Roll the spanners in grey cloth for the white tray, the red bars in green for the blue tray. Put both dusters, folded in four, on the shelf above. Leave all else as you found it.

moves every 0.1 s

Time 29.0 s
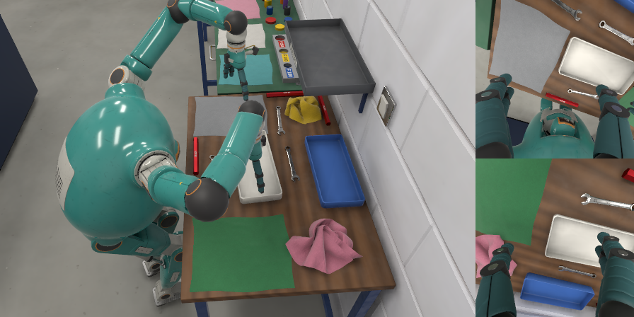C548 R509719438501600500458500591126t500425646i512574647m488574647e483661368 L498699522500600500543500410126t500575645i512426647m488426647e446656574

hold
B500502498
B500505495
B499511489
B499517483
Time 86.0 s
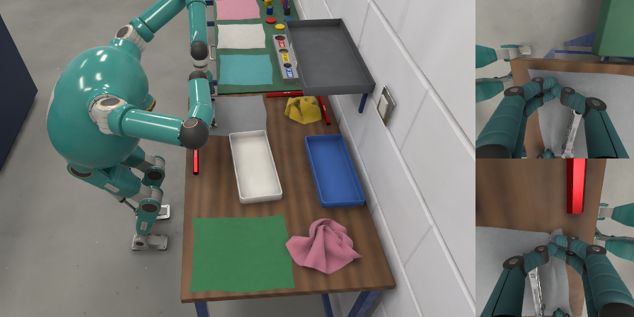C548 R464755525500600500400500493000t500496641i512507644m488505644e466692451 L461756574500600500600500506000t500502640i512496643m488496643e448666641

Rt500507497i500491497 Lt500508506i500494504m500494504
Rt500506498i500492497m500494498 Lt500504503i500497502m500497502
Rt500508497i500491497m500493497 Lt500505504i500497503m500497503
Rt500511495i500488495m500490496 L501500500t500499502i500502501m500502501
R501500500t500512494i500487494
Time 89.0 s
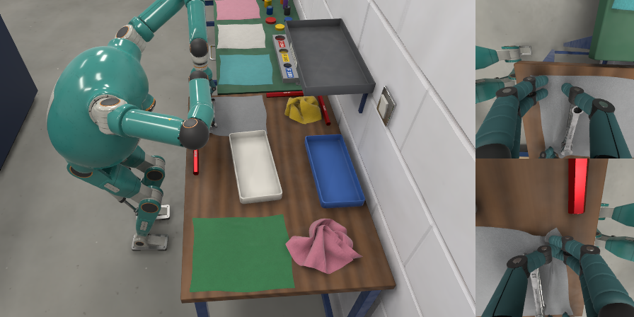C548 R465755525500600500400500493000t500500641i512499643m488502644e466692450 L461754576500600500600500506022t500520645i512481647m488481647e446666643

Rm500489495 L500503501i500496500
L499505501
L499505500
Ri500491496 L500505500
hold
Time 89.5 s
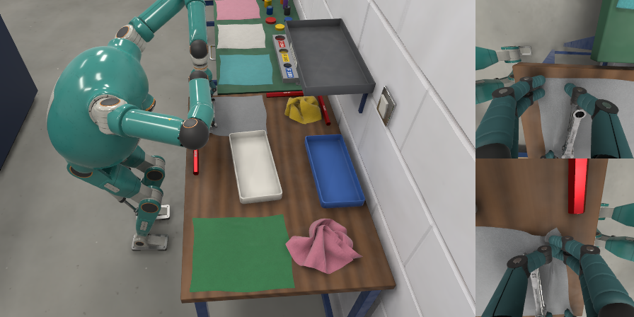C548 R465755525500600500400500493000t500500641i512499643m488502644e466692450 L460755576500600500600500506029t500524646i512478646m488477646e446667643

hold
Ri500491495m500488494
L502503500t500494498i500504499m500504499
Lt500487496i500509498m500509498
L502502501t500481492i500515495m500515495
L502502501t500482492i500515495m500515495
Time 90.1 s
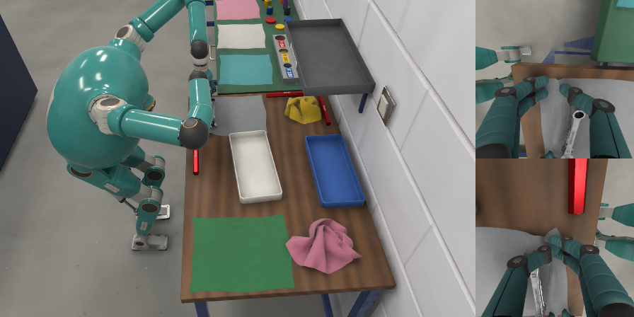C548 R465755525500600500400500493000t500500641i512499644m488501644e466692450 L461756576500600500600500506011t500513642i512485644m488485644e447667643

L502501500t500487495i500512496m500512496
L501500500
L501500500t500496500i500505499m500505499
L501500500i500504500m500504500
L501500500t500496500i500505500m500505500
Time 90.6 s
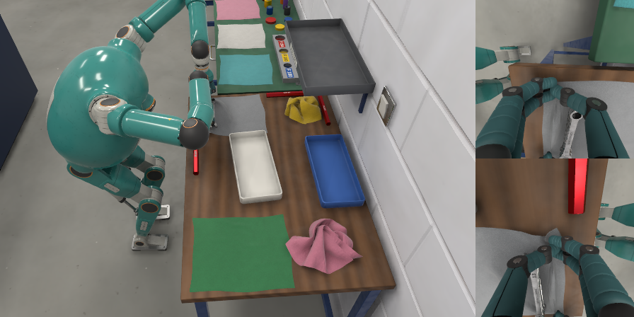C548 R465755525500600500400500493000t500500641i512499644m488501644e466692450 L462756576500600500600500506000t500502638i512495642m488495642e447667643

L501500500t500495499i500505499m500505499
L502501500t500493498i500506498m500506498
Li500507498m500507498
L501501501t500495498i500506498m500505498
L501501501t500493497i500507498m500507498
Lt500491496i500508497m500508497
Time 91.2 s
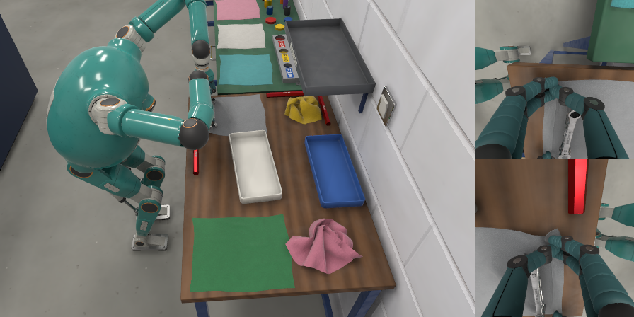C548 R465755525500600500400500493000t500500641i512499644m488501644e466692450 L462756576500600500600500506000t500500640i512497643m488497643e447667643

hold
Lt500491495i500509496m500509496
Lt500490495
Li500510496
hold
Lm500510496
hold
Lt500490494i500510495
Lt500489494m500510495
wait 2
R501498500 L501500500i500511495
R501496500 L501497500
R501494500 L501495500
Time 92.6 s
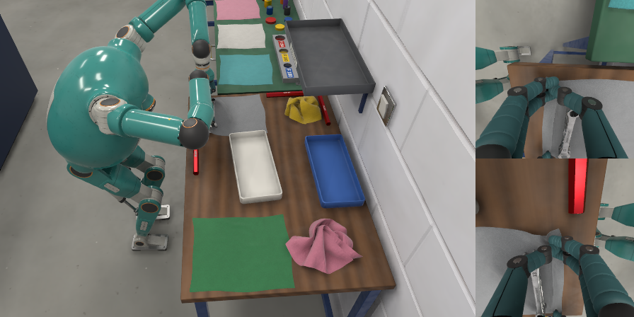C548 R465755525500600500400500493000t500500641i512499644m488501644e466692450 L463755576500600500600500506000t500499641i512499644m488497644e447667643

R501494500 L501494500m500511495
R501494500 L501493500
R501495500 L501493500
hold
R500499500 Lt500490494
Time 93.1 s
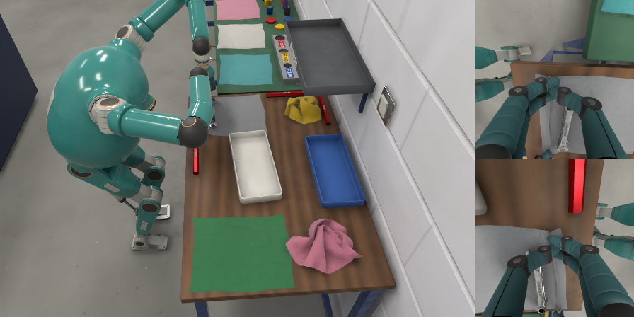C548 R465752525500600500400500493000t500500641i512499644m488501644e466690450 L463752576500600500600500506000t500499641i512499644m488498644e445666643

R500499500
hold
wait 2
Lt500495498i500505498m500505498
L500501499t500508502i500494501m500495501
Lt500516504i500487503m500488503
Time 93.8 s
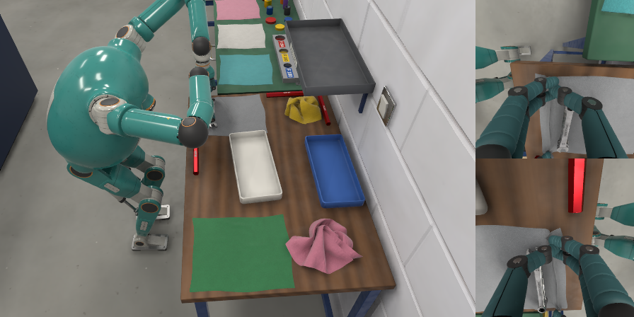C548 R465752525500600500400500493000t500500641i512499644m488501644e466690450 L463752576500600500600500506000t500500641i512498644m488496645e446666643

Lt500516504i500487503m500488503
hold
Lm500496501
Lt500505501i500496500m500496500
hold
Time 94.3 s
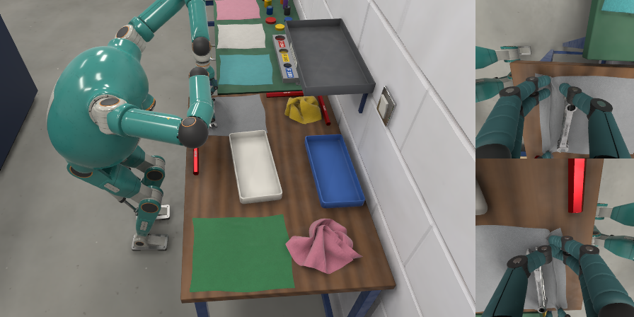C548 R465752525500600500400500493000t500500641i512499644m488501644e466690450 L463752576500600500600500506015t500516645i512485647m488485647e446666643

L500501500t500504501i500496500m500496500
L501501499t500503500m500497500
L500501499i500498500
Lt500501500
Lt500503500i500497499m500497499
L501501500
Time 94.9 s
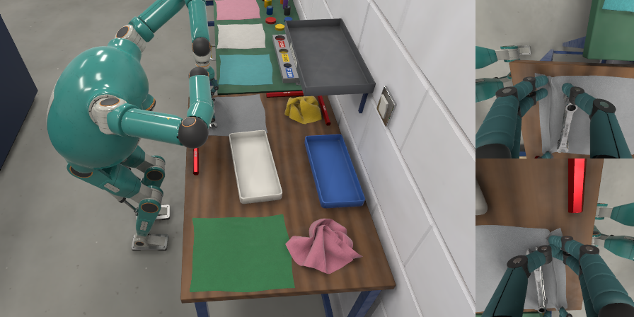C548 R465752525500600500400500493000t500500641i512499644m488501644e466690450 L463752576500600500600500506022t500520645i512481647m488481647e446666643

Li500497500
hold
Lt500503500i500497500m500497500
L500500499i500497500
L500501499
hold
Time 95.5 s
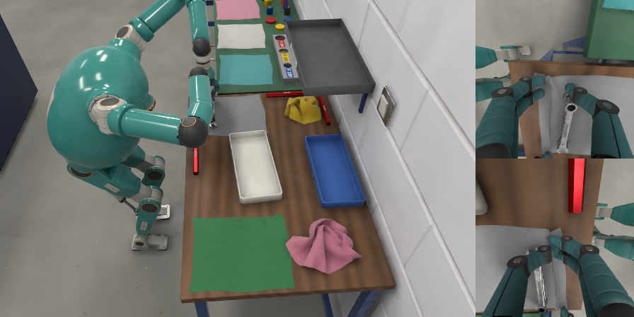C548 R465752525500600500400500493000t500500641i512499644m488501644e466690450 L463753575500600500600500506031t500525645i512477646m488477646e446666643

Lt500502500i500498500m500498500
L500501500
L500502500t500501500
L500504499
L500505499
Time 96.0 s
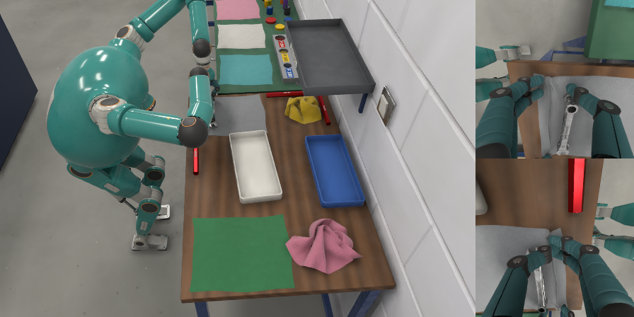C548 R465752525500600500400500493000t500500641i512499644m488501644e466690450 L463754575500600500600500506035t500527645i512475647m488475646e447667642

L500506500
L500505500e501500498
L500503500e500498498
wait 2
Lt500498500i500501500
Lt500495499i500503500m500503500
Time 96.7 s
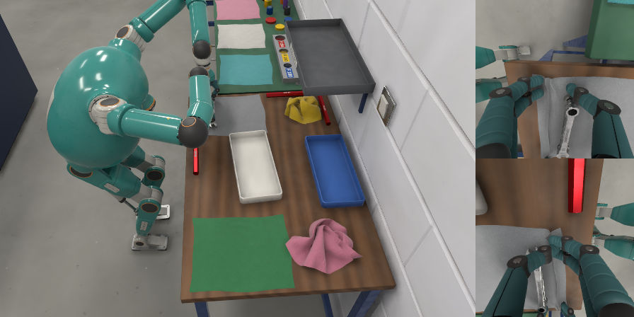C548 R465752525500600500400500493000t500500641i512499644m488501644e466690450 L463755575500600500600500506034t500526645i512475646m488475646e447667642

hold
L501502501i500503500
Lt500497500i500503500m500503500
L502502501t500498500
Lt500498500i500503500m500503500
